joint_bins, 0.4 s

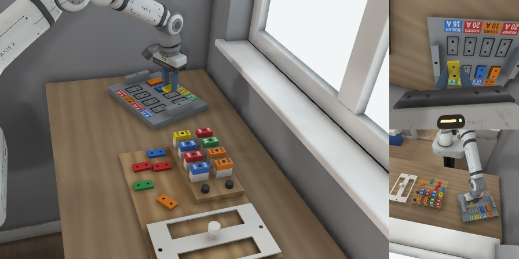R joints -28 54 67 0 54 0, 679 333 97, 8 4 -100, -47 88 0, 27. Torso joints 503. Camera 309 -837 776, 31 76 -57, 94 -32 7

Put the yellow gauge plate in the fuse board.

118 164 72 124 149 162 55 128
